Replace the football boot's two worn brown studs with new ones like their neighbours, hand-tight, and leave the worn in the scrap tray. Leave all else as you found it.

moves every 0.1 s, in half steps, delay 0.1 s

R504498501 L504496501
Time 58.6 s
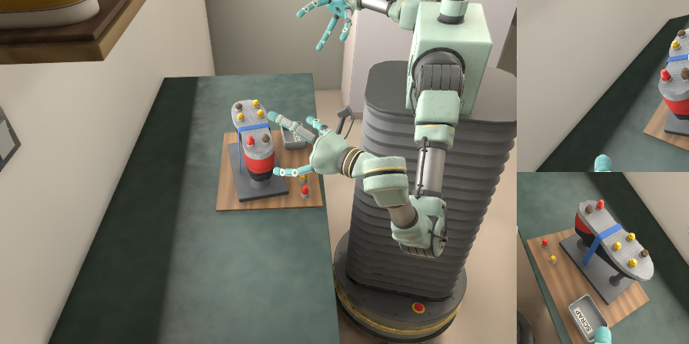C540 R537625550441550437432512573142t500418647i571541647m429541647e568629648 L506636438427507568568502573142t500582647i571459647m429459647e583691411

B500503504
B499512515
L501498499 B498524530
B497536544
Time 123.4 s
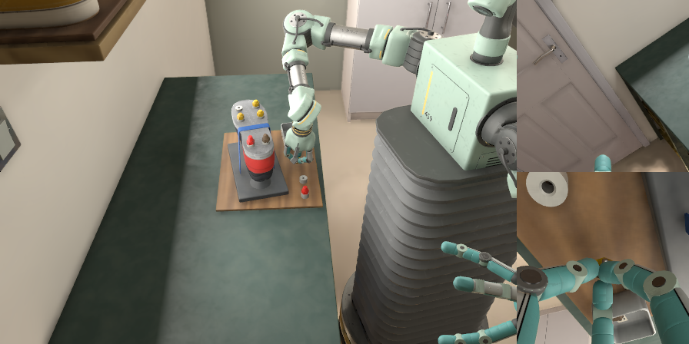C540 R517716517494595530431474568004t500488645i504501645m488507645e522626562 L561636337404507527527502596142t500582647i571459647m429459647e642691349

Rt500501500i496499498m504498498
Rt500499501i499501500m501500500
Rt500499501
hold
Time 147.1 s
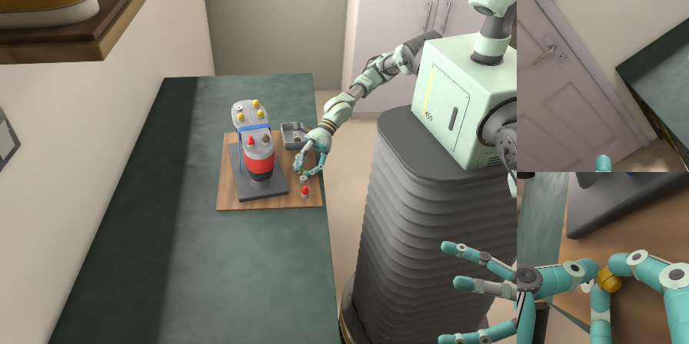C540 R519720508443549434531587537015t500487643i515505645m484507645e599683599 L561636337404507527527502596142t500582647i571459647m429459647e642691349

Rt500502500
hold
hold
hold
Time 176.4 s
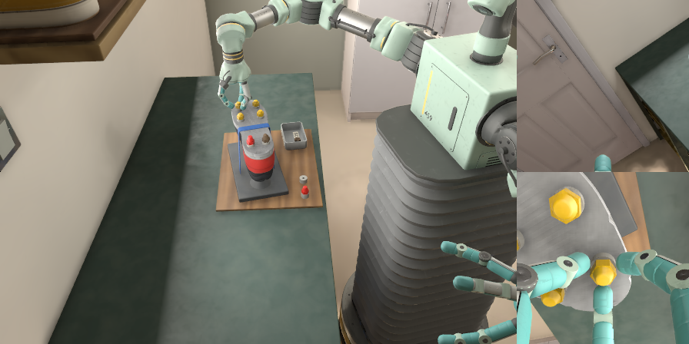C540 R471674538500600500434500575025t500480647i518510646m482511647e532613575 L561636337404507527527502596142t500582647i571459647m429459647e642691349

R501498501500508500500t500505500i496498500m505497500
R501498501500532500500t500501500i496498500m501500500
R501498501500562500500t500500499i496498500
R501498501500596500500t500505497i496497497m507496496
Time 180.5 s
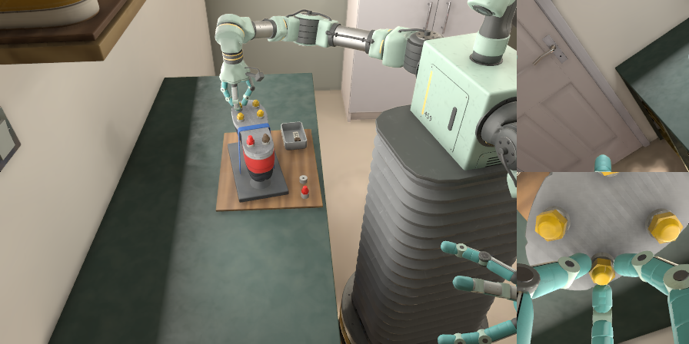C540 R471674538500600500415500447024t500480647i517510646m482509647e529631575 L561636337404507527527502596142t500582647i571459647m429459647e642691349

R503498500499362499500t500499500
R501498501499360499500
R501498501500360500500
R501498501499360501500
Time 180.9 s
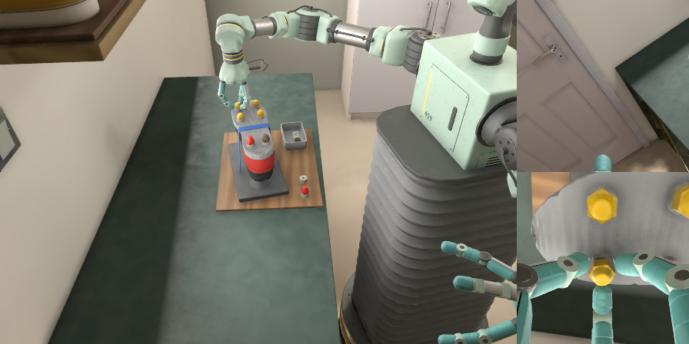C540 R471674538501600500475500403026t500479647i518510646m481510647e530628575 L561636337404507527527502596142t500582647i571459647m429459647e642691349

R501496501499360501500
R503496503500360500500
R503496503500358500500
R503498503500358500500
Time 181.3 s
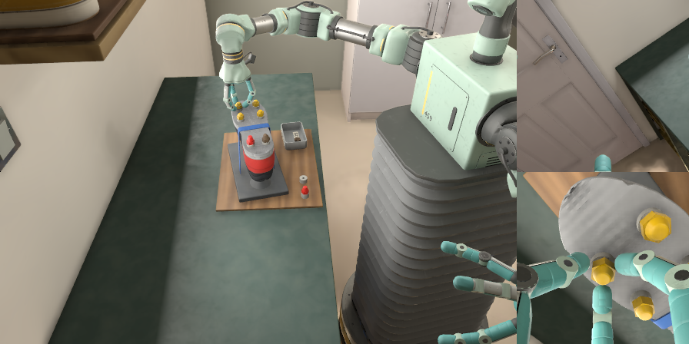C540 R471674538500600500551500414026t500479647i518510646m481510647e530625576 L561636337404507527527502596142t500582647i571459647m429459647e642691349

R503498500500358500500
R501498501499360501500
R503498500499360501500
R501498501500360500500
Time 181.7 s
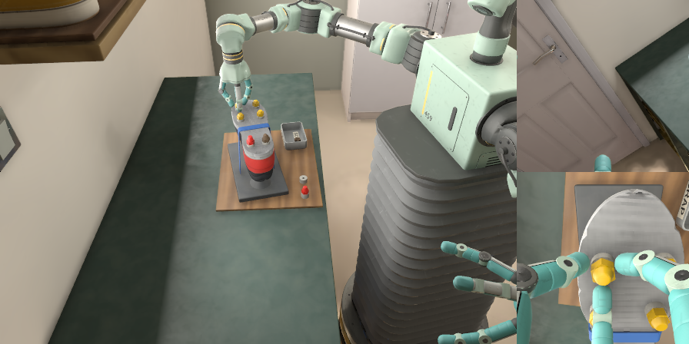C540 R471674538500600500594500466026t500479647i518510646m481510647e531621576 L561636337404507527527502596142t500582647i571459647m429459647e642691349

R501498501500360500500
R501498501500360500500
R503496500500358500500
R504498501500358500500
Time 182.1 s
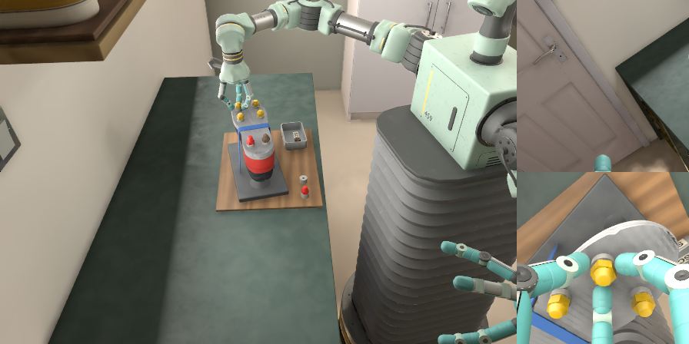C540 R471674538500600500586500551026t500479647i518510646m481510647e531618575 L561636337404507527527502596142t500582647i571459647m429459647e642691349

R504496501499358501500
R503498503499360499500
R501498501499360501500
R501498501500360500500
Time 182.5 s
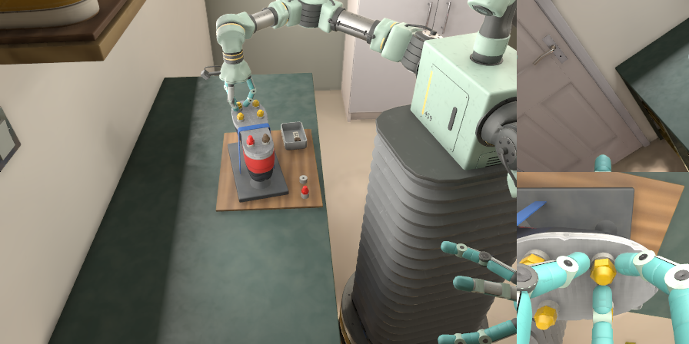C540 R471674538500600500525500597026t500479647i518510646m481510647e532616575 L561636337404507527527502596142t500582647i571459647m429459647e642691349

R501498501499360501500
R501496501500360500500
R501496501500382500500
R503498500500424500500
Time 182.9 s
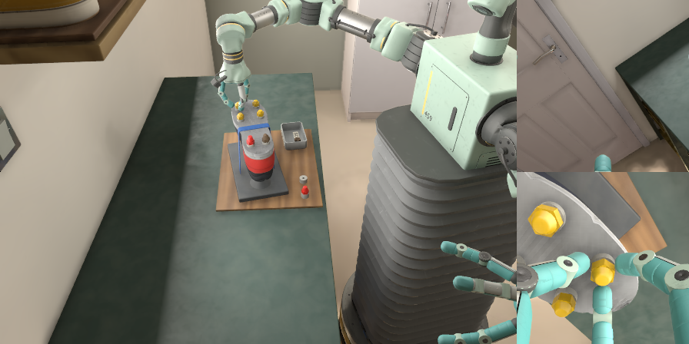C540 R471674538500600500450500587026t500479647i518510646m481510647e532614575 L561636337404507527527502596142t500582647i571459647m429459647e642691349

hold
R503498503
R503498503
hold
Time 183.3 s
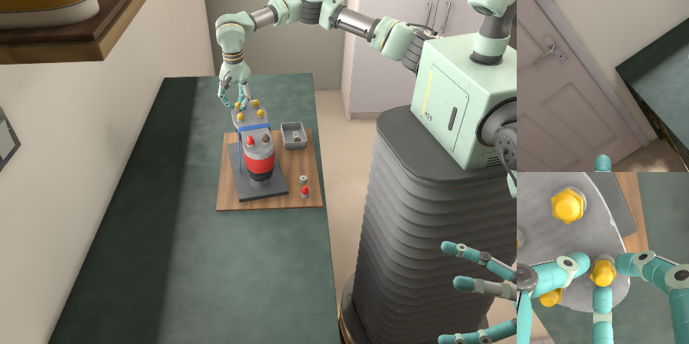C540 R471674538500600500431500572026t500479647i518510646m481510647e532613575 L561636337404507527527502596142t500582647i571459647m429459647e642691349

R503498503500500500500
hold
Rt500506500i497498501m505497500
hold
R503498500500502500500t500506500i496498500m505497500
R503498500500504500500t500501499i495497499m506497499
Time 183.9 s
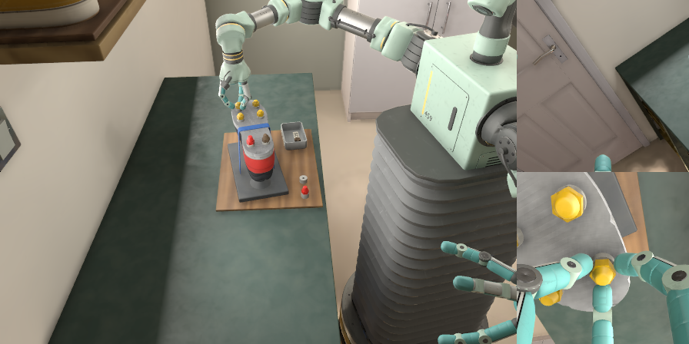C540 R471674538500600500431500572020t500483647i516509647m484509647e532613575 L561636337404507527527502596142t500582647i571459647m429459647e642691349

R501498501500518500500i495497499m502500499
R501498501500546500500t500506498i494497498m506497497
R501498501500580500500t500510496i490494494m511494494
R503498500500612500500t500510496i490495494m511493494
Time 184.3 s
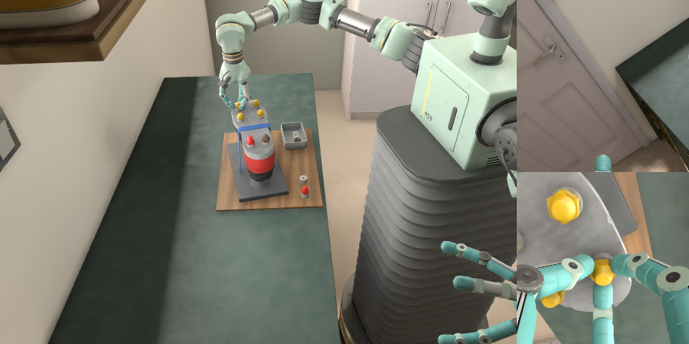C540 R471674538500600500434500576017t500483647i514508647m486508647e532613575 L561636337404507527527502596142t500582647i571459647m429459647e642691349

R501498501500632500500
R501496501500642500500t500509496i489494494m511493494
R501496501500646500500t500510495i488493493m513492492
R501496501501648501500t500511495i487492493m514491492
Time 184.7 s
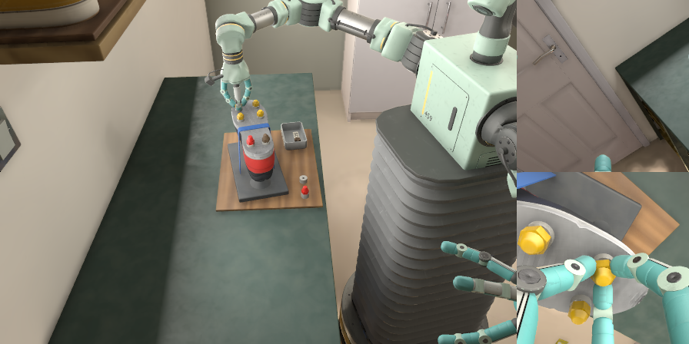C540 R471674538501600500499500600015t500485647i513508647m486508647e532615575 L561636337404507527527502596142t500582647i571459647m429459647e642691349

R501496501501648501500t500512494i486492492m515490491
R503496503500650500500
R501496501500650500500
R503496500500650500500
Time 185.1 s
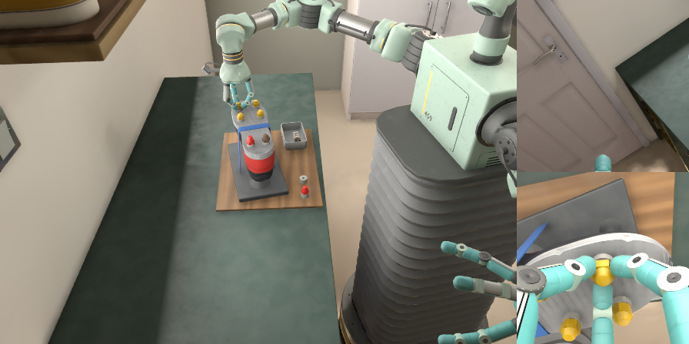C540 R471674538500600500565500576015t500485646i513508646m486508647e531617575 L561636337404507527527502596142t500582647i571459647m429459647e642691349

R503496500500648500500e494524497
R503496500500648500500
R503496500500648500500
R503496500500648500500
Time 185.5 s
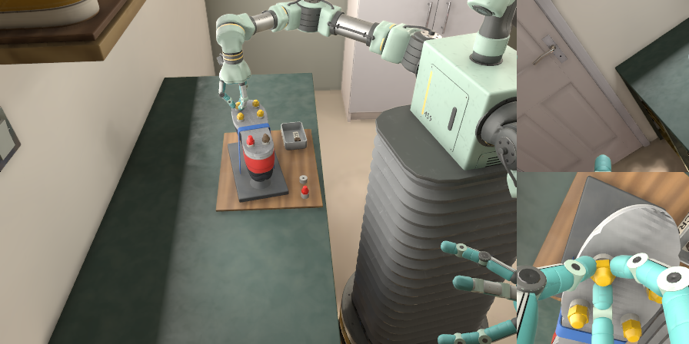C540 R471674538500600500600500493014t500485646i513508646m486508647e531621576 L561636337404507527527502596142t500582647i571459647m429459647e642691349

R503496500500648500500
R503496500500648500500
R503496500500648500500
R503496500501648499500
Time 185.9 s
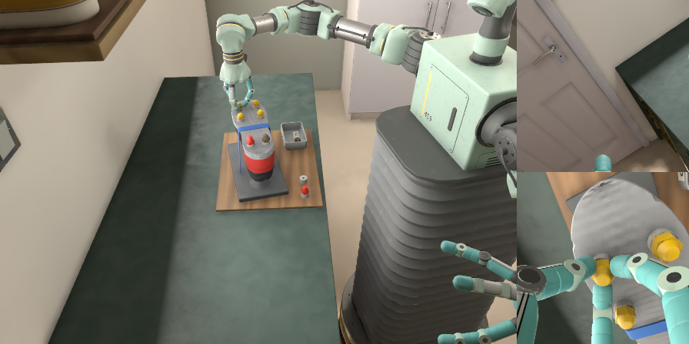C540 R471674538500600500570500429014t500485646i513508646m487508647e531624576 L561636338404507527527502596142t500582647i571459647m429459647e642691349

R503496500500650500500
R501496501500650500500
R501496501500648500500
R501496501500648500500
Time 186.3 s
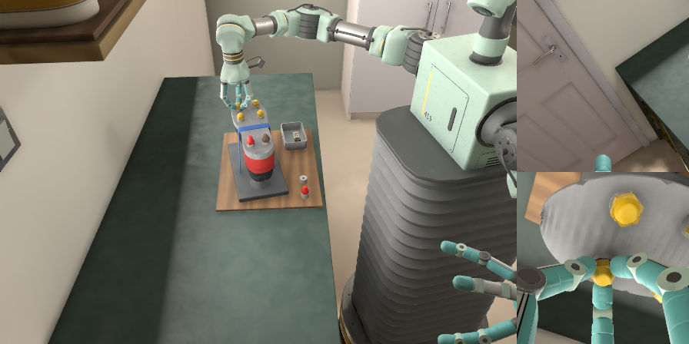C540 R471674538500600500485500401014t500485646i513508646m487508647e530627576 L561636337404507527527502596142t500582647i571459647m429459647e642691349

R503496500500648500500
R503496500500648500500
R501496501500624500500
R501496501500580500500
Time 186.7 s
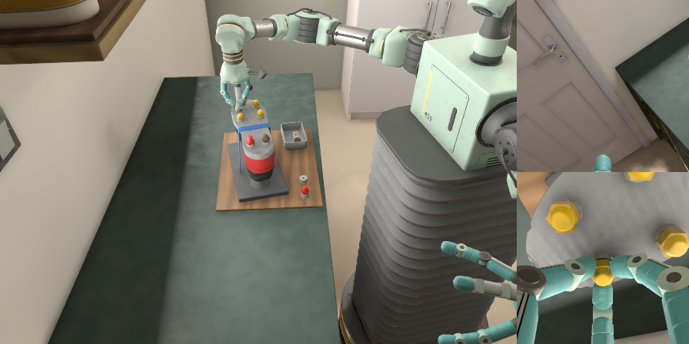C540 R471674538500600500417500444014t500485646i513508646m487507647e530631575 L561636337404507527527502596142t500582647i571459647m429459647e642691349

hold
hold
hold
hold
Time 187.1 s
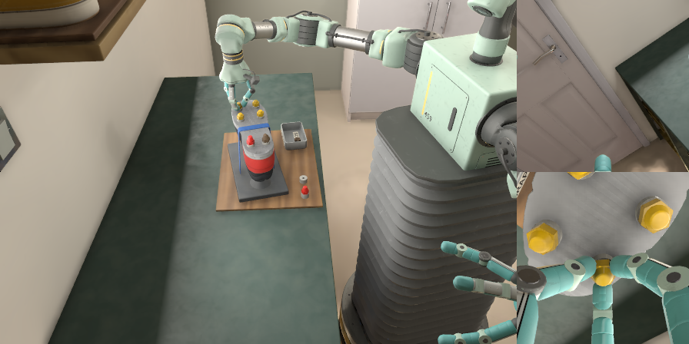C540 R471674538500600500403500476014t500485646i513508646m487507647e529632575 L561636337404507527527502596142t500582647i571459647m429459647e642691349

Rt500508496i489494494m511492494
R501496501500494500500t500503499i496498498m504497498
R501496501500484500500t500499500i501500500m499500500
R503496500500466500500t500498500i502501500m498501500
R503498500499432501500t500497500i503502500m497502500
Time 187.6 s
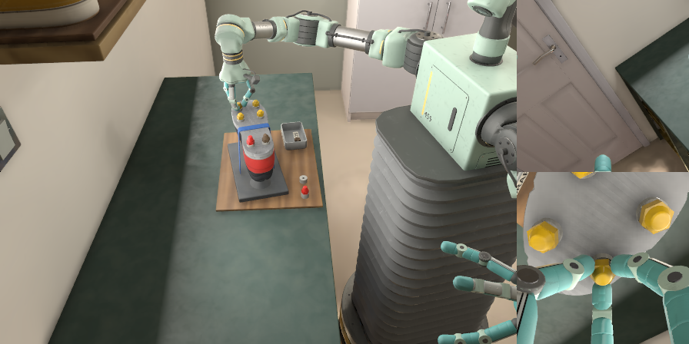C540 R471674538500600500404500471017t500483647i515508647m485508647e529632574 L561636337404507527527502596142t500582647i571459647m429459647e642691349

R503498503499398501500t500497500i503502500m497503500
R503498503500374500500i503502500
R501498501500364500500
R503498500500360500500t500499500
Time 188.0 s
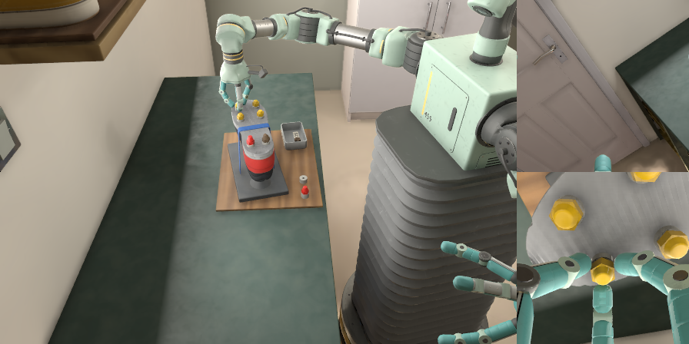C540 R471674538500600500433500426025t500480647i518510647m482510647e530630575 L561636337404507527527502596142t500582647i571459647m429459647e642691349

R503498500500360500500
R503498503500360500500
R503498503500360500500
R503498503500360500500
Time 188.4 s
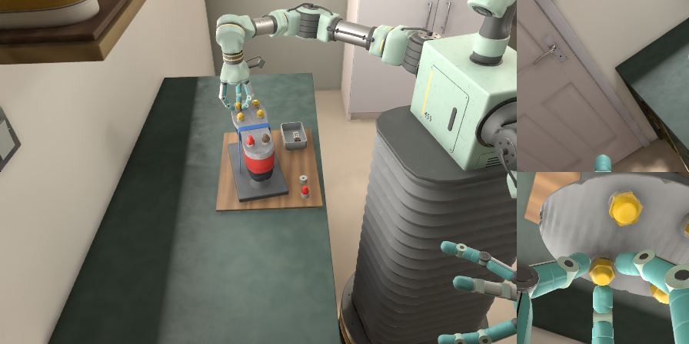C540 R471674538500600500505500400026t500479647i518511647m482511647e530626575 L561636337404507527527502596142t500582647i571459647m429459647e642691349

R501498501500360500500
R501496501500360500500
R501496501500358500500
R503496500500358500500
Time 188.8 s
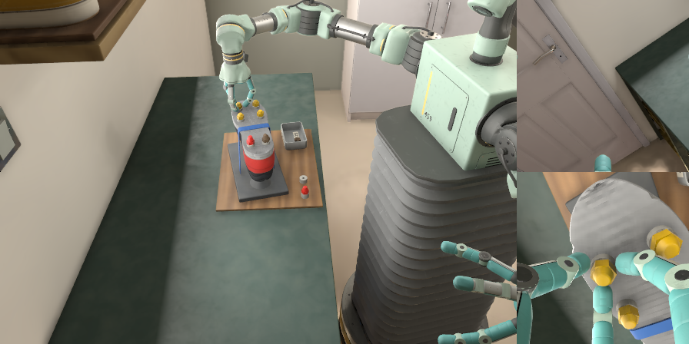C540 R471674538500600500567500425026t500479647i518511647m482511647e531623576 L561636337404507527527502596142t500582647i571459647m429459647e642691349

R503498500499358501500
R503498500500360500500
R503498503499360499500
R503498503500360500500
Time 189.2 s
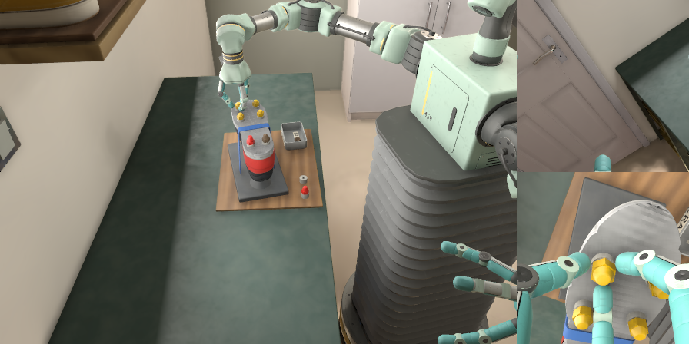C540 R471674538500600500600500495026t500479647i518511647m482511647e531620576 L561636337404507527527502596142t500582647i571459647m429459647e642691349

R501498501499360501500
R503498500499360501500
R501498501500360500500
R501498501500358500500
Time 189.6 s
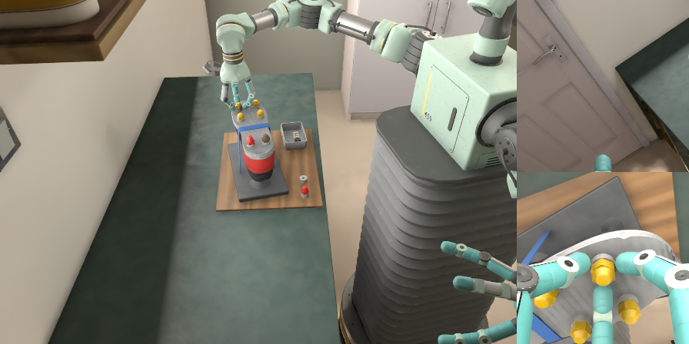C540 R471674538500600500568500573026t500479647i518511647m482511647e532617575 L561636337404507527527502596142t500582647i571459647m429459647e642691349

R501496501500358500500
R504498501500358500500
R503496500500360500500
R501498501500360500500
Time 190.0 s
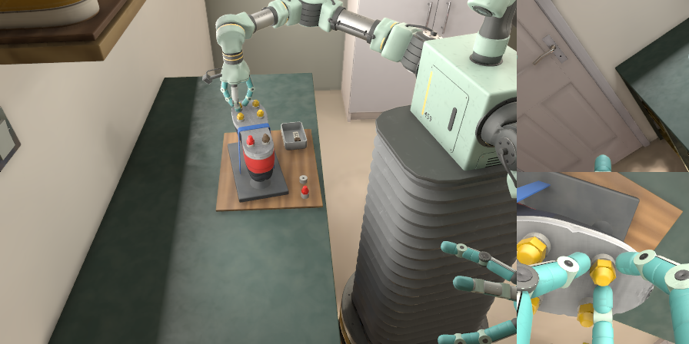C540 R471674538500600500496500600026t500479647i518511647m482511647e532615575 L561636337404507527527502596142t500582647i571459647m429459647e642691349

R501498501500366500500
R503498503497402500500
hold
hold
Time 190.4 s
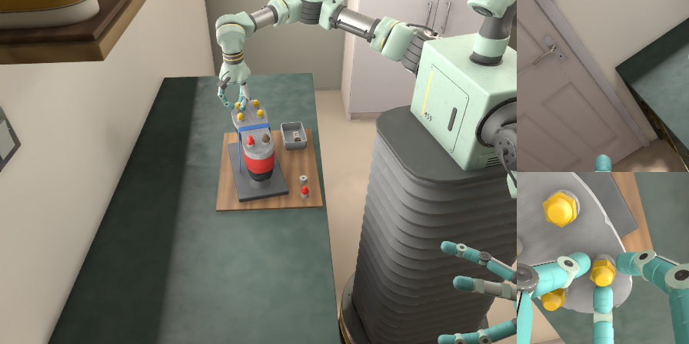C540 R471674538500600500434500575026t500479647i518511647m482511647e532613574 L561636337404507527527502596142t500582647i571459647m429459647e642691349

R501498501500494500500
hold
hold
hold
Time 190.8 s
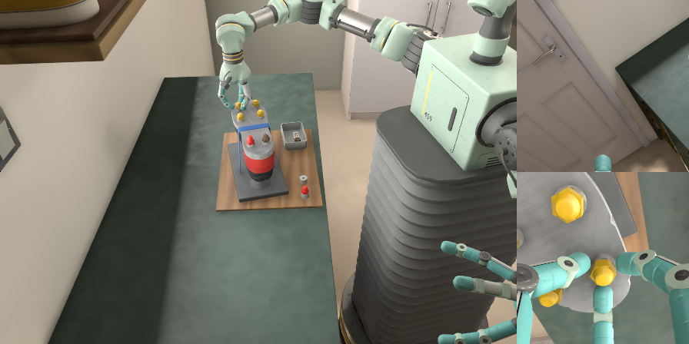C540 R471674538500600500431501572026t500479647i518511647m482511647e532613575 L561636337404507527527502596142t500582647i571459647m429459647e642691349

R503498503500502500500t500506500i496497500m505497500
hold
R503498503500504500500t500506500i495497500m505497500
R501498501500508500500t500501500i495498500m506497500
R501498501500532500500t500503499i498500500m503498499
